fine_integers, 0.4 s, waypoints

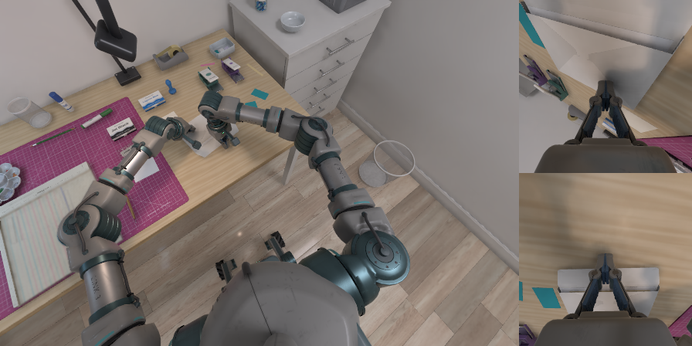R 610 -99 16, -5 -2 -100, -30 95 -1, 0. L 736 -2 24, 46 -37 -81, -23 83 -51, 0. Base. Camera 163 -27 737, 35 -18 -92, -45 -89 0
60964,-9896,1576,4723,-30511,218,0,73639,-221,2441,-4834,26047,-6554,0,0,0,0

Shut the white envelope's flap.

61740,-9714,1567,4726,-30501,212,23,73567,-275,2062,-4835,26109,-6516,0,-3,-1,-2
